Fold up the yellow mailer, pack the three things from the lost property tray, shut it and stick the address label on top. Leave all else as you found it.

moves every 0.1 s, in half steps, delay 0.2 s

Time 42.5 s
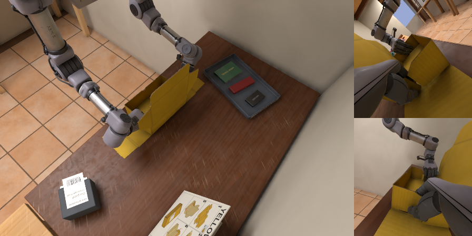C561 R461737376488590541571479567000t515543623i521555625m505555626r488556622l471551610e404672395 L511740413505596473566517574000t512460624i521448625m505448625r489447622l470445609e467670488

R500506502
hold
R500510502t502520491i499488495m500490494
R500514502t501516494i499490496m500491495r500495498 Lt506474489l501501500
R500516502t500513495i499491497
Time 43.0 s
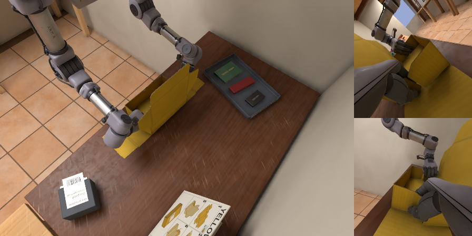C561 R461737376488590541571479567000t515543623i521555625m505555626r489555622l471551610e404672395 L511740413505596473566517574000t512460624i521448625m505448625r489447622l470445609e467670488

R498518504t500511496i499492497m500492496
R498518504t500510496i499491497
R498518504t501512496i499493498m500495498r500497499
R496518504 Li499519490l501502499
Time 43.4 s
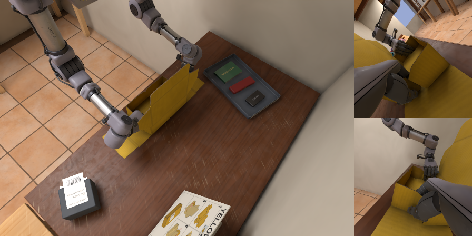C561 R461739375489591541571479567000t516542623i521555625m505555626r489555622l471551610e405672394 L511740413505596473566517574000t512460624i521448625m505448625r489447622l470445609e467670488

R496518504t500511496m500496498r500498499
hold
Ri499493497
Rt500510497r500498499 Ll501501500
Rt500509497 Lt504485495i499511495m500505498r500503499l501500500
R498520506 Lt500499500i500501500m500501500r500501500
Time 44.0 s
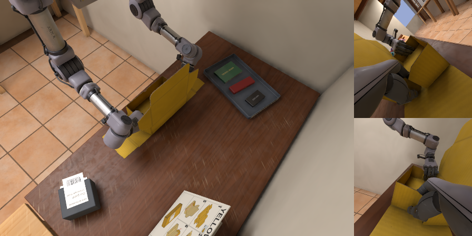C561 R461739375490591540571478567000t516543623i521556625m505556626r488555622l471551610e404672395 L511740413505596473566517574000t512460624i521448624m505448625r489447622l470445609e467670488

Rr500499500 L500510502t500501500i500499500m500499500r500499500l500499500
hold
L502506502t500501500i500500499m500499499r500499500l500499500
L500502502t500502500i500500499r500499500l500499500
L500486502t500506500i500497499m500496499r500495500l499496500
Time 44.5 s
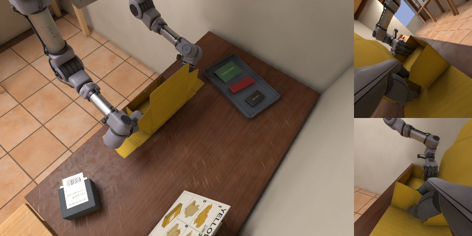C561 R461739375490591540571478567000t516543624i521556625m505556626r489555621l471551610e404672395 L511740413505596473565517574000t512461624i521446625m505446626r489445622l470444609e467670488

L500456502t502511501i501491500m500490500r499491499l499493500
L506430506500500502500t503512500i501488500m500488500l498490500
L511418515500500504500t502510501i501488501m500489501r499491499l498489500
L526432534497500510500r499493500
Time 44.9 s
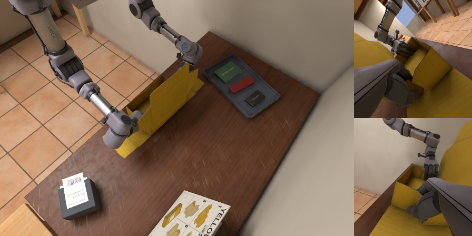C561 R461739375490591540571478567000t516543624i521556625m505556626r488555621l471551610e404672395 L511735413505596473565517574008t512466624i521443624m505442624r488441622l469440609e466670488

L547470563495502518500l499497500
L563498586493504524500t501501500
L565512592493504526500
L563520590493502526500
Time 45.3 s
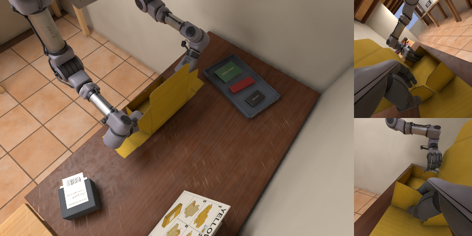C561 R461739375490591540571478567000t516543624i521556625m505556626r488555621l471551610e404672395 L516722420498596472564523573029t514476625i522431625m505431625r487431621l467429609e477668502

L563528590493502524500
L554536579493502522500
L539542554495502518500
L522538531497502514500
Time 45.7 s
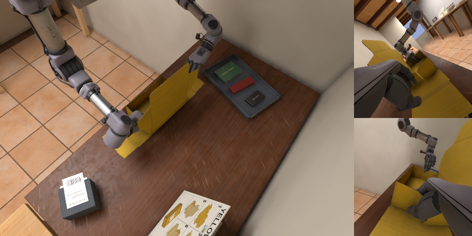C561 R461739375490591540571478567000t516543624i521556625m505556626r489555621l471551610e404672395 L529726440479592467560539570030t515476625i522431625m505431625r487431621l467430609e502657519

L509520515
hold
hold
hold
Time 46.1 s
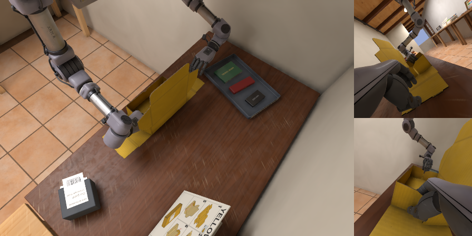C561 R461739375490591540571478567000t516543624i521556625m505556626r489555621l471551610e404672395 L535733448470588464556547568030t515476625i522431625m505431625r487431621l467430609e509658514

L500518500
L498532498
L496526496
L496514496
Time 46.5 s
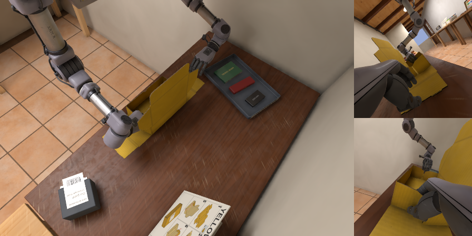C561 R461739375490591540571478567000t516543624i521556625m505556626r489555621l471551610e404672395 L534735448470588464557547568030t515476625i522431625m505431625r487431621l467430609e509659513

L492506492
L487504485
L485502485
L487500489
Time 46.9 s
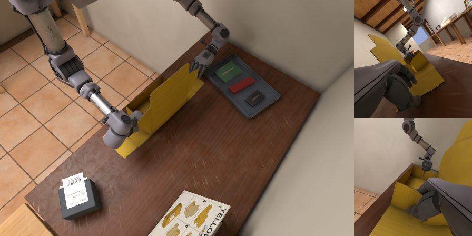C561 R461739375490591540571478567000t516543624i521556625m505556626r489555621l471551610e404672395 L533738446470588464557547568028t516474624i522431625m505431625r487431621l467430609e508660510

L488498491t499501500
L492492494
L492484494t500497500
L494476494t500494500
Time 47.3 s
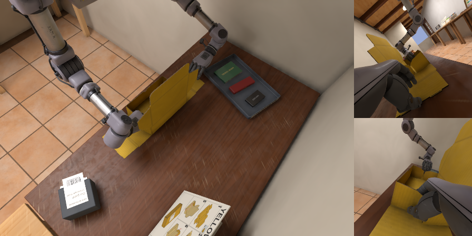C561 R461739375490591540571478567000t516543624i521556625m505556626r489555621l471551610e404672395 L532737444470589465557546568033t515479625i522431625m505431625r487431621l467430609e506661510

L492470494t501492500
L490468491t501490499
L487466485t502488498
L483466481t502486498
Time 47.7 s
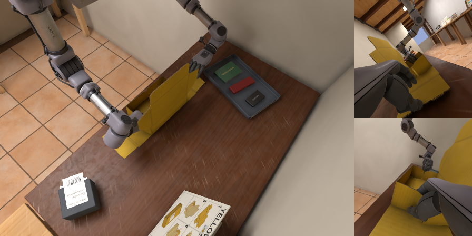C561 R461739375490591540571478567000t516543624i521556625m505556626r489555621l471551610e404672395 L531733443470589465557546568037t514483625i522431625m505431625r487431621l467430609e505660514

L479468477t502484498
L473470472t502482497
L470474468t502481497
L470484468t502479496
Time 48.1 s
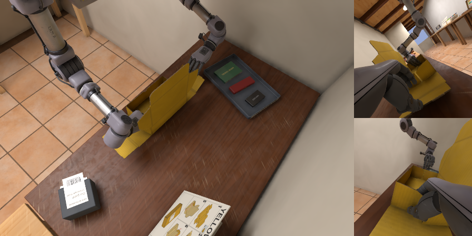C561 R461739375490591540571478567000t516542624i521555625m505556626r489554621l471551610e404672395 L528726441471589466557545569038t514484625i522431625m505431625r487431621l467430609e504658518

L489502489t502480496
L511518515t501488497
L528526536t501498500
L532532542t500503502
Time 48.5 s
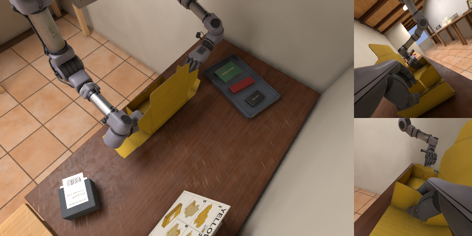C561 R461739375491591540571478567000t516543624i521556625m505556626r489555621l471551610e404672395 L525721436471589465557545568018t516465621i522431625m505431625r487431621l467430609e502658518

L523546545t500507503
L514558545t500509503
L490556537t499510502
L472542527t499508501
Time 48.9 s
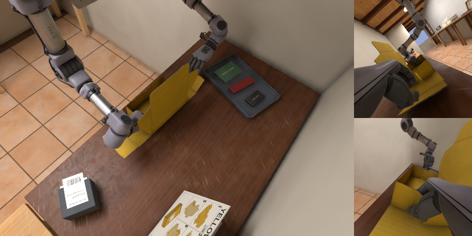C561 R461739375490591540571478567000t516543624i521556625m505556626r489555621l471551610e404672395 L531728445470588464557547568019t516465622i522431625m505431625r487431621l467430609e506657518

L477522515
R496520504 L494508506
hold
hold
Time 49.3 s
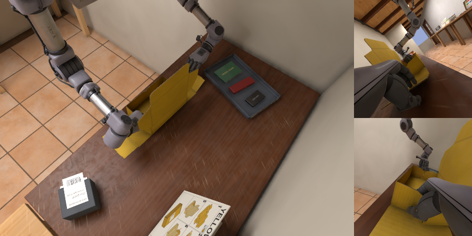C561 R461739375490591540571478567000t516543624i521556625m505556626r489555621l471551610e404672395 L527738451470588464556547568029t515475624i522431625m505431625r487431621l467430609e504659516

L473500484498500500500t500502500i500498500m500498500r500498500l500498500
L446500467496500502500t500505500i500495500m500495500r500494500l499495500
L438498454498500504500t500509500i501492500m500492500r499491500l498492500
L451490451496500504500t500513500i501490500m500490500r499490500l498492500
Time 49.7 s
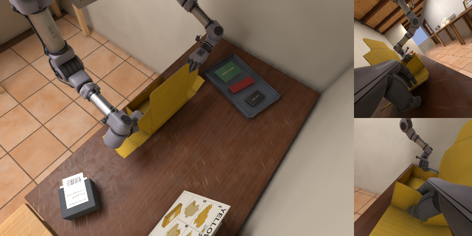C561 R461739375491591540571478567000t516542624i521555625m505556626r489555621l471551610e404672395 L525738449470588464557547568030t515476624i523430625m505430625r487431622l467430609e502659516

L464468462494500504500t500512500i501492500m500492500r499492500l499494500
L473442472494500506500t500510500l499495500
L474428470r500498500
L464422460
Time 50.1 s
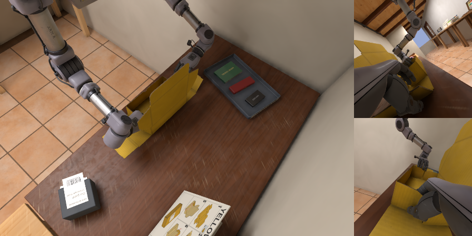C561 R461739375491591540571478567000t516543624i521556625m505556626r489555621l471551610e404672395 L514734439468586461555551566053t515488624i523420625m505420626r486420622l465421609e493662515

L453430447t501496500
L443444439t501492500
L440464435t501491500
L447482441498500502500t501491500
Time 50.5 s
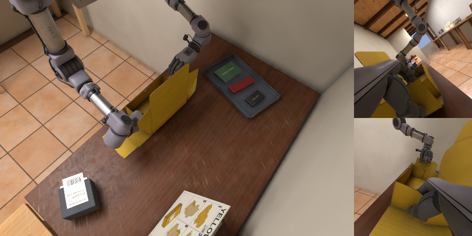C561 R462739375491591540571478567000t516542624i521555625m505556626r489554621l471551610e404672395 L506718431467585460555552565064t514497624i524418625m505418625r486418622l465418609e487660518

L485486483494500506500t501493501
L524484529489500509500t501495501
Ri499493498r500499500 L556484565489500509500
L568486578487500511500t500497500
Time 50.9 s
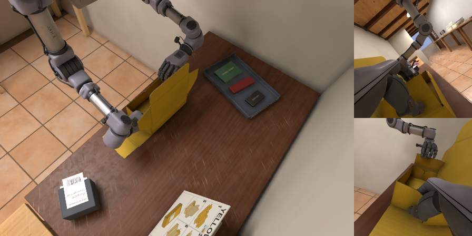C561 R461739375491591540570478567000t516542624i521556625m505556626r488556621l471551610e404672395 L497712420465584458554554564055t515489624i524418625m505418625r486418622l465418609e476664511

L574496580487500511500t500499500
R496520504 L574508578487500509500t499502500
L570520576492500508500
L566532574496500504500t499503500
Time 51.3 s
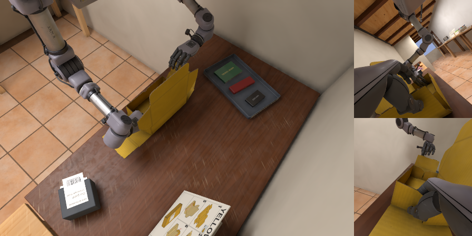C561 R461739375491591539570478567000t516542624i521555626m505556626r489555620l471551610e404672395 L510709436459577451550564559052t516485625i524418625m505418625r486418622l465418609e499653527

L551548557498500502500
L536558542
L519540521
L506516508
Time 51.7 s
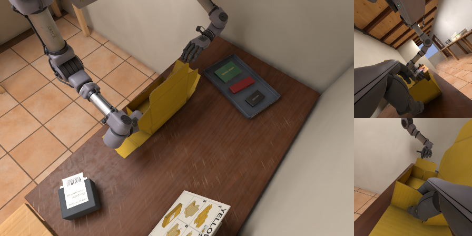C561 R461739375491591539571478567000t516542624i521555626m505556626r489555620l471551610e404672395 L524715451456573447547568556054t515488625i524418625m505418625r486418622l465418609e509649527

hold
hold
L500500500
hold
